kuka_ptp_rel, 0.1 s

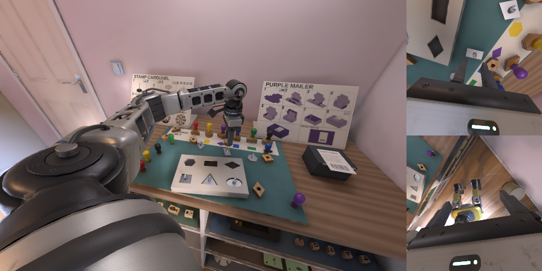R joints 155 40 -109 103 -37 104 -118, 301 -160 394, 0 0 -100, 0 -100 0, 110. L joints 78 58 -73 86 -97 96 -11, 486 357 91, 0 0 -100, 59 80 0, 32. Torso joints 410. Base. Head 50 35. Camera 97 67 440, 53 63 -57, 76 -64 0

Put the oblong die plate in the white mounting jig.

L: PTP_REL {A1 -0.87, A2 -0.01, A3 -0.25, A4 -0.06, A5 -0.37, A6 -1.04, A7 -0.04}
L: GRIP(23.5)
